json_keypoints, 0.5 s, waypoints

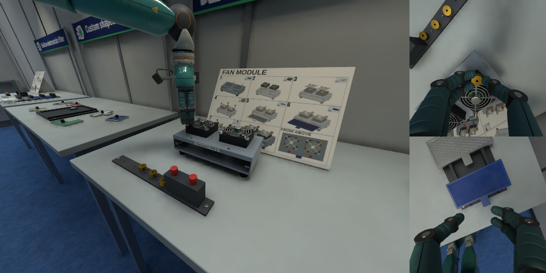R 367 -337 194, 25 -9 -96, -36 -93 -1, 47, tips 0 -33 145, 12 31 146, -12 31 146. L 507 315 121, 1 0 -100, 72 70 1, 10, tips 0 15 146, 12 -12 146, -12 -12 146. Base. Head 32 25. Camera 186 49 250, 77 48 -42, 53 -85 0
{"right": {"points": [337.6, -326.5, 309.6, 379.6, -305.5, 194.2, 355.3, -368.3, 193.5], "thumb": [0.0, -33.1, 145.1], "index": [11.5, 31.5, 146.4], "middle": [-11.5, 31.3, 146.4]}, "left": {"points": [506.0, 315.1, 240.7, 518.0, 326.0, 120.9, 496.2, 304.8, 120.6], "thumb": [0.0, 15.4, 145.7], "index": [11.5, -11.7, 146.1], "middle": [-11.5, -12.5, 146.4]}, "base": [0.0, 0.0, 0.000], "head": [0.555, 0.436]}

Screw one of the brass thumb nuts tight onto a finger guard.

{"right": {"points": [337.4, -326.9, 309.5, 379.5, -305.5, 194.0, 354.9, -368.9, 193.3], "thumb": [0.0, -33.4, 145.2], "index": [11.5, 31.8, 146.5], "middle": [-11.5, 31.7, 146.4]}, "left": {"points": [504.4, 313.4, 240.6, 514.9, 311.3, 120.7, 496.0, 317.9, 120.5], "thumb": [0.0, 4.5, 141.4], "index": [11.5, -6.0, 144.2], "middle": [-11.5, -5.7, 143.5]}, "base": [-0.1, 0.0, 0.000], "head": [0.554, 0.436]}
